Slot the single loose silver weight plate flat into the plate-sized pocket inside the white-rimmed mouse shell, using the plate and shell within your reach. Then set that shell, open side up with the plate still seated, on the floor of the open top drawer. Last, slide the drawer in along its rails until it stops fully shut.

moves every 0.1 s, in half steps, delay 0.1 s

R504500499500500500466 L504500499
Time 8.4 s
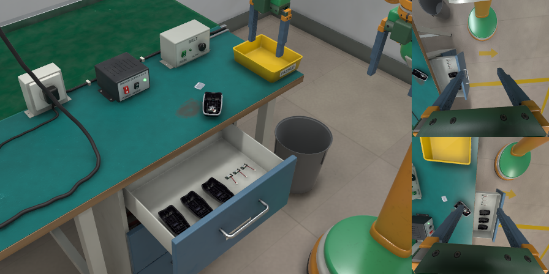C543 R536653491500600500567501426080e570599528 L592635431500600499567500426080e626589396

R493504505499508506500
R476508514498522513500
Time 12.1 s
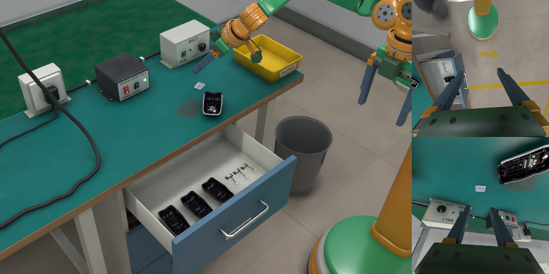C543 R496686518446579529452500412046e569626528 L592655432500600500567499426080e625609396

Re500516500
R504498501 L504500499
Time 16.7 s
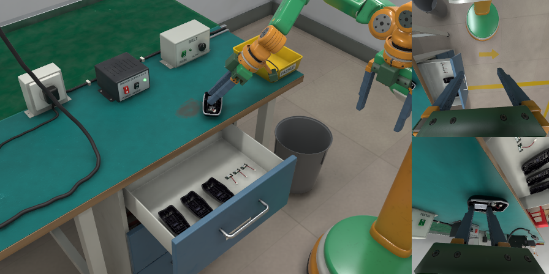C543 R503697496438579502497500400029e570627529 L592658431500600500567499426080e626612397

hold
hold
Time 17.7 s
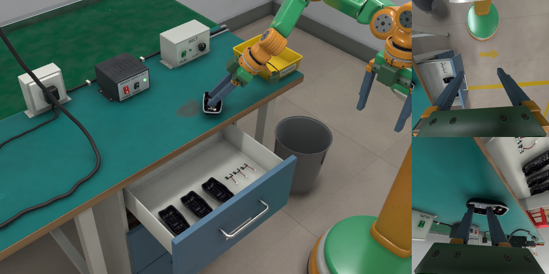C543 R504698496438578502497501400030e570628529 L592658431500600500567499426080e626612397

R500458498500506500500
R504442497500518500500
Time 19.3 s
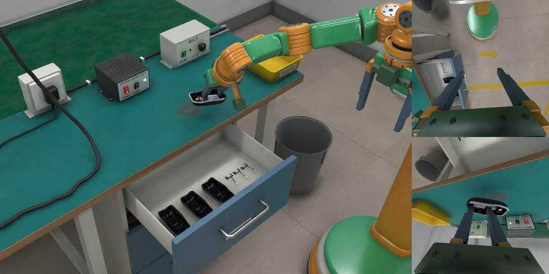C543 R504686488481581556405500468031e554644488 L592658431500600499567499426080e626612397

hold
R502500502500500500500
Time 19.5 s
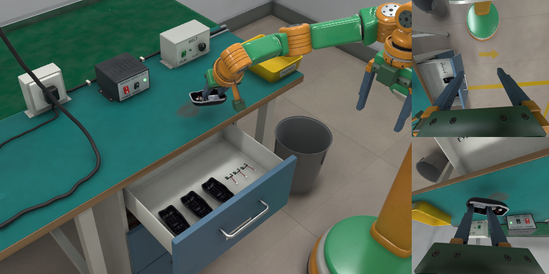C543 R504686488481581556405500469031e554644487 L592658431500600499567499426080e626612397

R502500500
hold
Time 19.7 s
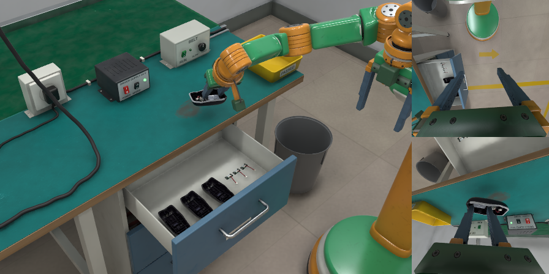C543 R504686488482581556405500469031e554644487 L592658431500600499567499426080e626612397

hold
hold
R506510511502500498500
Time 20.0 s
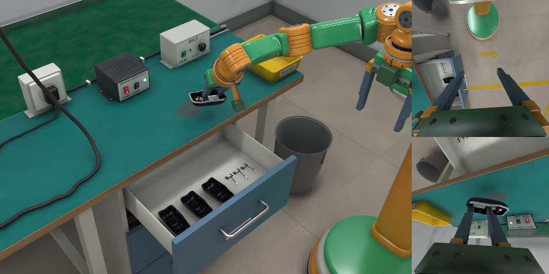C543 R504686488481581556405500469031e554644487 L592658431500600500567499426080e626612397

R507522519505502495500
R508528521505504495500
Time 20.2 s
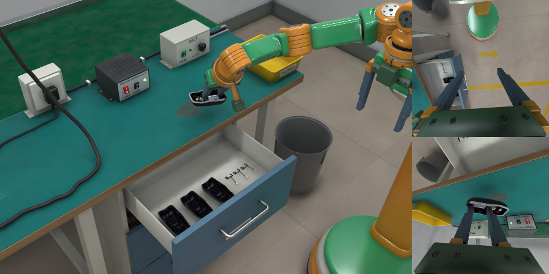C543 R504688489483580557405502469031e554645487 L592658431500600500567499426080e626612397

R510528521505502495500
R507524517505502495500
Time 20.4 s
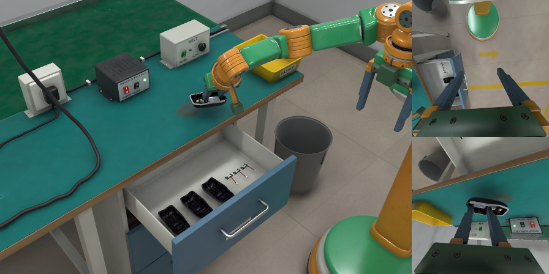C543 R505691491485579559405504470031e554647487 L592658431500600500567499426080e626612397

R506522513503502495500
R505518507
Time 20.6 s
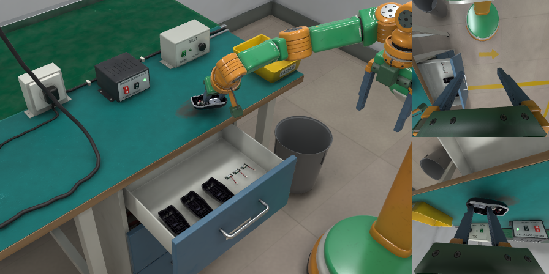C543 R505694493487578561404507471031e555647486 L592658431500600499567499426080e626612397

R505516503
R504514499
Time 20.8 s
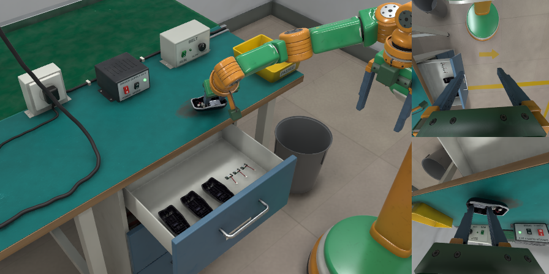C543 R505696494488578561404507471031e555648486 L592658431500600500567499426080e626612397

R504510499
R504504499
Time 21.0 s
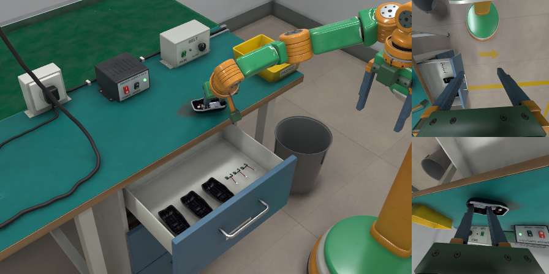C543 R505698494488578561405507471031e555649486 L592658431500600500567499426080e626612397

R504502501500500500500
hold
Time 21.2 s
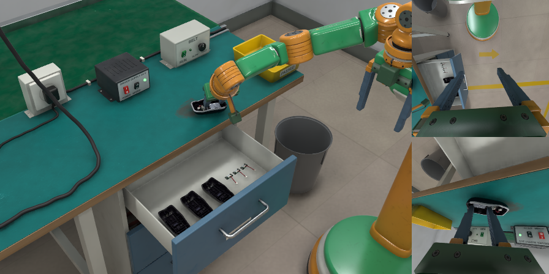C543 R505698494487578561405507471031e555649486 L592658431500600500567500426080e626612397

hold
R504502501500500500496
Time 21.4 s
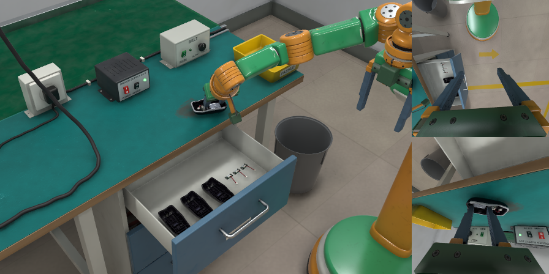C543 R505698494487578561405507471031e555649486 L592658431500600500567499426080e626612397

hold
hold
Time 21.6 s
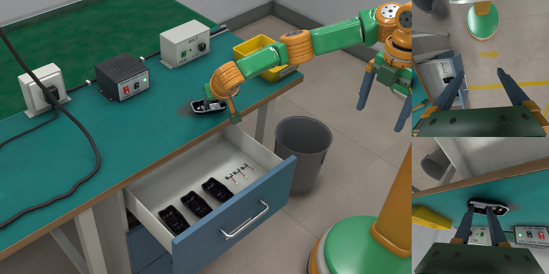C543 R506698494487578561405507471027e555649486 L592658431500600500567499426080e626612397

hold
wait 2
R504496501
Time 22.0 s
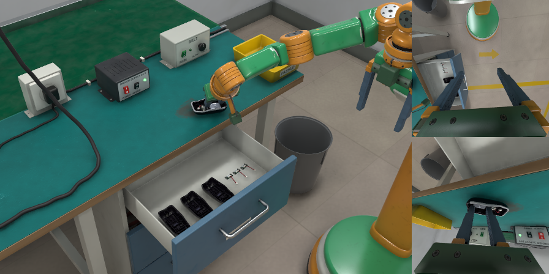C543 R506698494487578561405507471027e555649486 L592658431500600500567499426080e626612397

R504488501
R502478502
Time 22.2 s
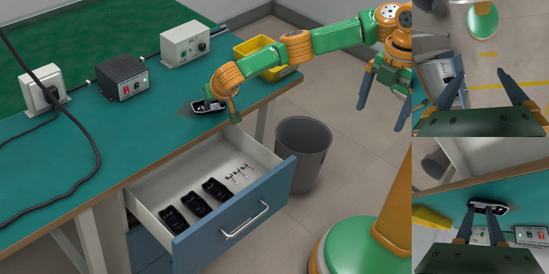C543 R506697494488578561405508471027e555649486 L592658431500600500567499426080e626612397

R504468499
R506466501
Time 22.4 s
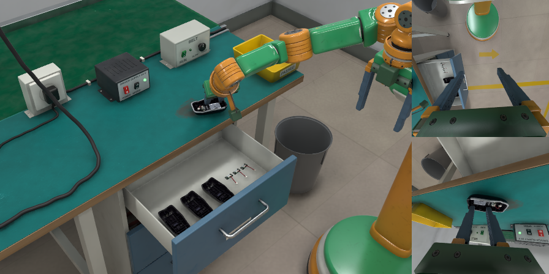C543 R505695494488578561405507471027e555648486 L592658431500600499567499426080e626612397

R504470501
R502480502
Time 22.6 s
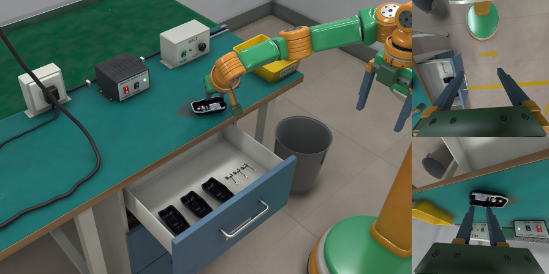C543 R506691494487578561405507471027e554646487 L592658431500600500567499426080e626612397

R504490501
hold
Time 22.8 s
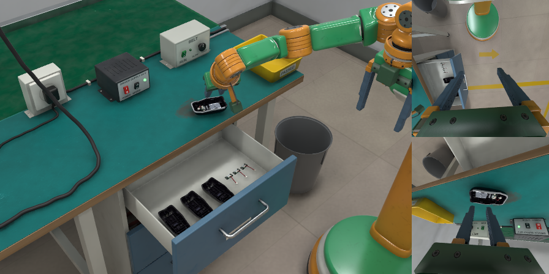C543 R505690494488578561405507471027e554646487 L592658431500600500567499426080e626612397

hold
hold
R502498502500488500538
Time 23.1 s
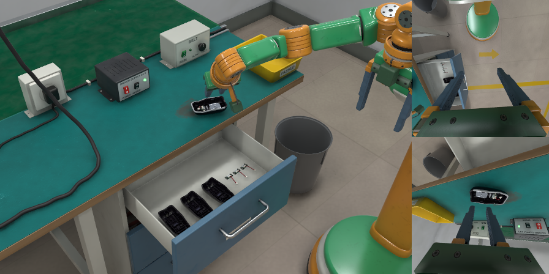C543 R506690494488578561405508471027e554646487 L592658431500600500567499426080e626612397

R500496502498472500500
R501496504496460501500
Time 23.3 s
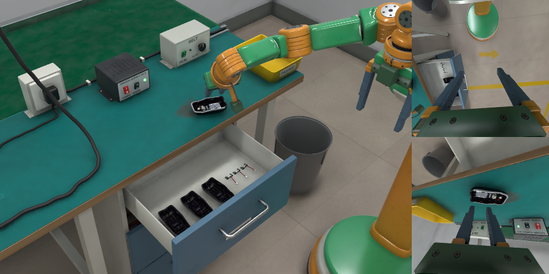C543 R505690494486578561406508468030e554646489 L592658431500600500567499426080e626612397

R501496504496452501500
R500494502498446500500e512492573
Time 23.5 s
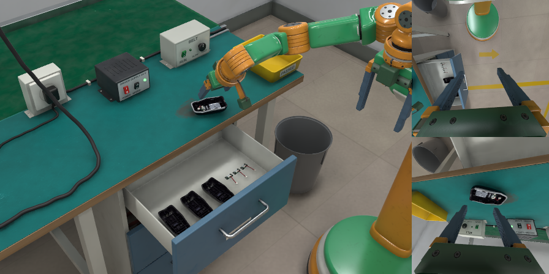C543 R505689494474579555414507450065e556648500 L592658431500600500567499426080e626612397

R500494500498446500500
R502496500496446501500
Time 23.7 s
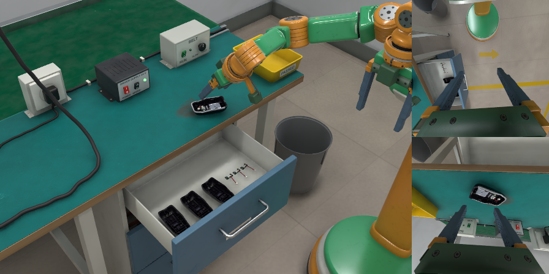C543 R505689494463579548426506433065e557646508 L592658431500600500567499426080e626612397

R502496500496446501500
R504496499498448500500
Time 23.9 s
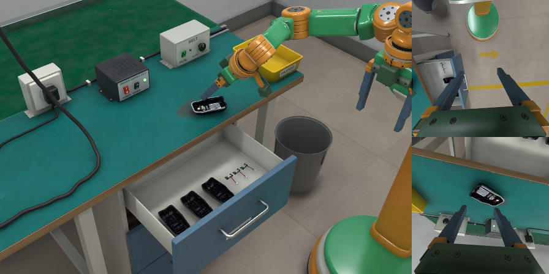C543 R505688494454580539441505419065e560644516 L592658431500600500567499426080e626612397

R504494497498446498500
R504494497496446499500
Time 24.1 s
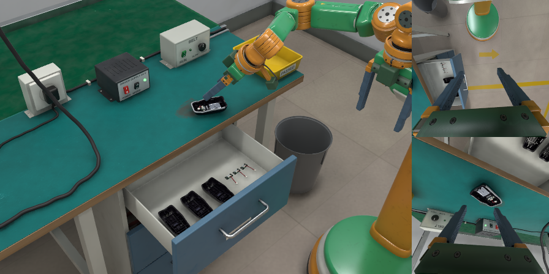C543 R505688494447580528458504409065e563639522 L592658431500600500567499426080e626612397

R506496497496446501500
R507496495498446498500
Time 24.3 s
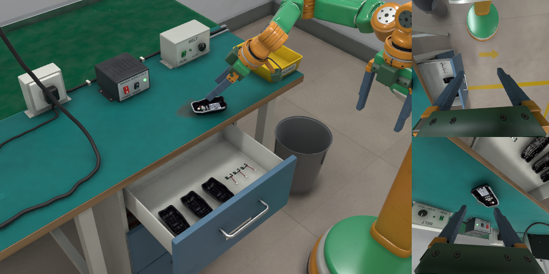C543 R505688494444581519473504404065e566636525 L592658431500600500567499426080e626612397

R507496495498446498500
R507496495496448499500
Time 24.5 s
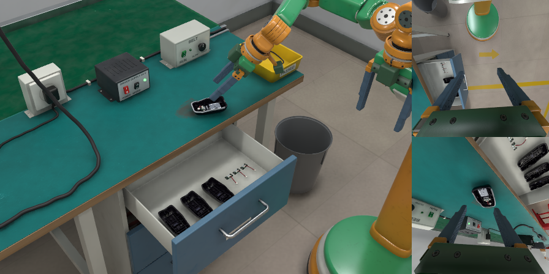C543 R506687493442581503498503400065e572628532 L592658431500600500567499426080e626612396

R509494494496454501500
R508494497496466501500
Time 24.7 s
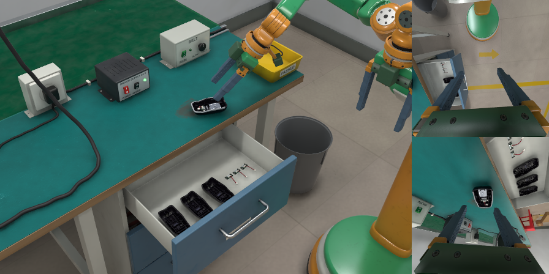C543 R506687493442581494513502401065e574625533 L592658431500600500567499426080e626612396

R504498497498478500500
R502498498
